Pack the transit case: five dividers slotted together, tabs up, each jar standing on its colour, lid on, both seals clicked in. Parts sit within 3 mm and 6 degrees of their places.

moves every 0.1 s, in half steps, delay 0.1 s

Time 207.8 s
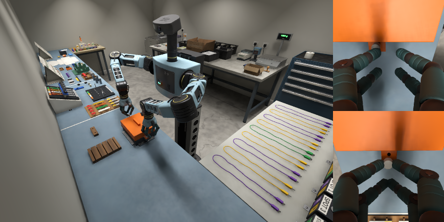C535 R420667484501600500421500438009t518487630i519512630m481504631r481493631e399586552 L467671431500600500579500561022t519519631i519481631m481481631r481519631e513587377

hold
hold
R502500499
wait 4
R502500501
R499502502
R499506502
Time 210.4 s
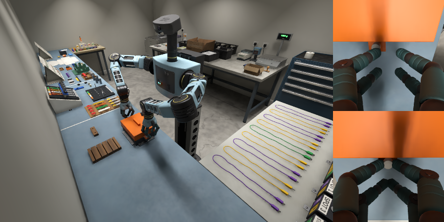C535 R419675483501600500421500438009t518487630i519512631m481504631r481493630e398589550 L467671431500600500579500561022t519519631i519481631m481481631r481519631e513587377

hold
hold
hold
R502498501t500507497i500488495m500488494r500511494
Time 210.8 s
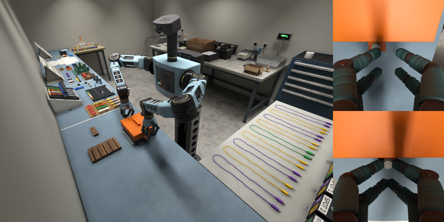C535 R419675484501600500421500438009t518487630i519512631m481504631r481493630e398589550 L467671431500600500579500561022t519519631i519481631m481481631r481519631e513587377

R502494501t500502499i500496498m500496498r500504498
R502488501t500499500i500501500m500501500r500499500
R502482501t500497500i500503500m500503500r500497500e501486498
R502478501t500495500i500505500m500505500r500495500
R504476501t500493500i500507500m500513500r500491500
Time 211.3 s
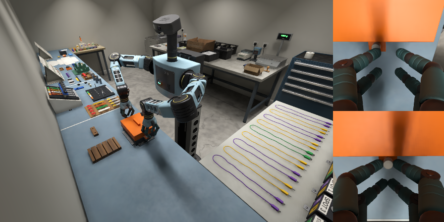C535 R419673484500600500421500438015t518484630i519515631m481506631r481491631e398588551 L467671431500600500579500561022t519519631i519481631m481481631r481519631e513587377

R510482507t500497500i500503500r500491500
R517490512t500500501
R524496518
R524500518 L502500501
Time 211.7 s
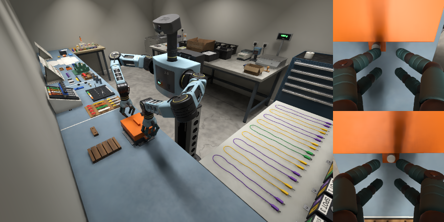C535 R421671485500600500421500438023t518480631i519519631m481518631r481482631e398586552 L467671431500600500579500561022t519519631i519481631m481481631r481519631e513586377

R519508514 L502508501
R512518508 L502518501
R506524502 L502524501
R502526501 L502526501
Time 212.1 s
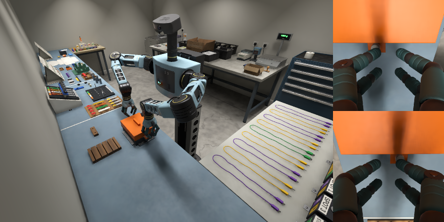C535 R423673487500600500421500438021t518481631i519518630m481519631r481481631e399588552 L467673431500600500579500561021t519519631i519482630m481481631r481519631e513587377

R502520501i500501501 L502524501
R501522502 L504524501i500498502
L504522501501500496500i500498503
R503516503502500499500i500503503 L503518503i500497504
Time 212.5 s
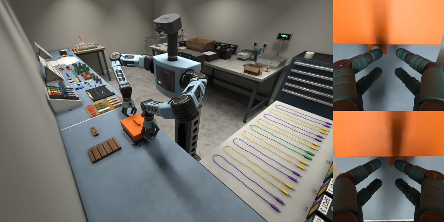C535 R423674486499600498421498438020t518481631i519517629m481519631r481481631e399588553 L467674431498600500579502562020t519519631i519483628m481481631r481519631e513588377

R503504503i500504504 L503506503i500496505
R503488503i500505505 L503492503
R503476503 L503478503i500495505
R503466503i500505503 L504470501
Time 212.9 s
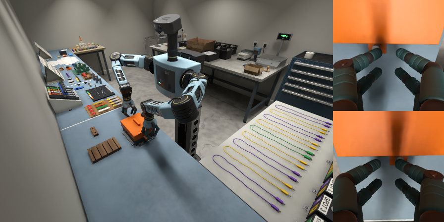C535 R423673486500600498421499439021t518481631i519518631m481519631r481481631e399588553 L467673431499600500579501562021t519519631i519482631m481481631r481519631e513588377

R502468501i500502501 L502472501
R504480501i500499499 Li500501499
Ri500498498 L504492501i500502498
Li500502498
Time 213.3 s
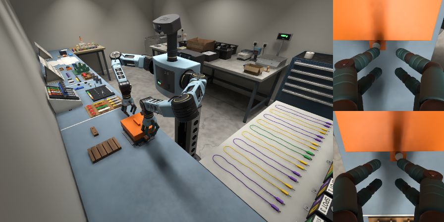C535 R423669487500600499421500438024t518481631i519521633m481519631r481481631e399587554 L467669431500600500579500562024t519519631i519479633m481481631r481519631e514586377

Ri500499499
hold
R502484501t500488500i500511500m500512500r500488500 L502486501t500512501i500488500m500488500r500512500
R504458501t500486500i500514500m500514500r500486500 L502462501t500514500i500486500m500486500r500514500
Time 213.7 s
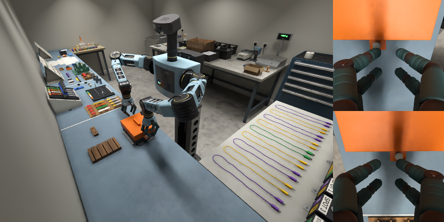C535 R423669487500600500421500438023t518480631i519520631m481519631r481480631e399587554 L467669431500600500579500562023t519519631i519480631m481481631r481519631e514586377

R502422501 L502430501
R501390502r500494500e513460525 L502402501e522450503
R489384507 L508394494
R474400515 L519404481
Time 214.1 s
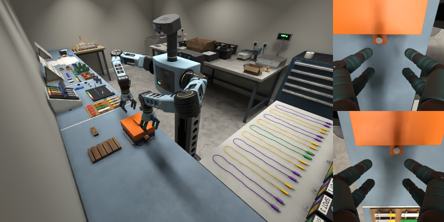C535 R423656487500600499421500438049t518467631i519533631m481532631r481468631e400583557 L467658431500600500579500562049t519533631i519467631m481468631r481532631e516582377

R454432534 L536428459
R439462556 L554452435
R440484574 L561474425
R457496579 L560488428
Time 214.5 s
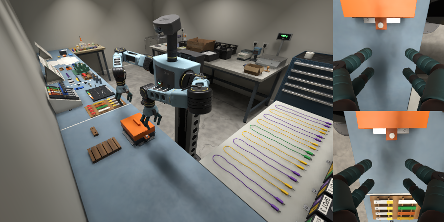C535 R415645492500600499421500438050t518467631i519533631m481533631r481467631e405582566 L473646424500600500579500562050t519533631i519467631m481467631r481533631e527577375

R476500566 L548496448
R489500543 L528500469
hold
hold
